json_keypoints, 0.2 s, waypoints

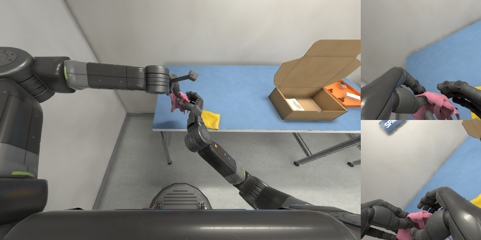R 487 -15 1005, 76 63 -15, 64 -77 1, 43, tips 15 18 124, 21 76 125, 4 77 125, -12 77 122, -27 79 110. L 509 14 1005, 16 -22 -96, -99 -5 -15, 0, tips 17 -40 125, 23 -53 127, 8 -51 126, -12 -47 122, -28 -48 109. Base. Head 0 52. Camera 84 0 1381, 59 0 -81, 0 -100 0
{"right": {"points": [395.2, -90.6, 1023.6, 466.4, 9.3, 1004.9, 506.6, -39.2, 1005.2], "thumb": [15.1, 18.2, 124.4], "index": [21.0, 75.8, 125.5], "middle": [3.7, 76.5, 125.0], "ring": [-12.2, 76.9, 121.5], "little": [-27.1, 78.8, 109.5]}, "left": {"points": [490.0, 40.4, 1120.2, 499.4, 13.8, 1003.1, 519.1, 14.9, 1006.2], "thumb": [16.8, -40.4, 125.2], "index": [22.6, -53.3, 126.6], "middle": [8.2, -51.4, 125.9], "ring": [-12.5, -46.8, 122.1], "little": [-27.9, -48.4, 109.2]}, "base": [0.0, 0.0, 0.000], "head": [-0.001, 0.901]}

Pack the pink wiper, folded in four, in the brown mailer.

{"right": {"points": [396.3, -89.7, 1023.7, 467.3, 10.4, 1004.8, 507.8, -38.3, 1005.1], "thumb": [15.3, 17.4, 124.3], "index": [21.4, 76.0, 125.5], "middle": [3.6, 76.3, 125.0], "ring": [-12.3, 76.4, 121.5], "little": [-27.0, 78.6, 109.5]}, "left": {"points": [489.9, 40.3, 1120.2, 499.2, 13.8, 1003.1, 519.0, 14.8, 1006.1], "thumb": [20.9, -84.3, 97.9], "index": [17.9, -24.9, 112.4], "middle": [4.6, -37.5, 118.5], "ring": [-12.5, -46.7, 122.0], "little": [-27.7, -49.2, 109.2]}}
